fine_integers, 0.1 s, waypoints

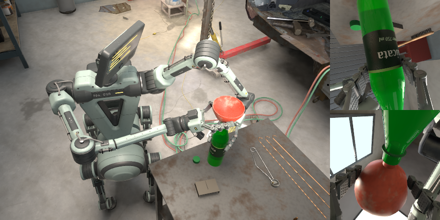R 392 451 330, 22 88 42, -97 24 1, 105. L 394 436 143, 63 -66 -40, 72 69 0, 67. Camera 987 90 1012, -68 13 -72, 18 98 0
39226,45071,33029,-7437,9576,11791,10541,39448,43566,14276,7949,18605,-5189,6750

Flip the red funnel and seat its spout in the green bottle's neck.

39194,45067,33052,-7499,9657,11776,11600,39456,43557,14227,7969,18617,-5172,6298
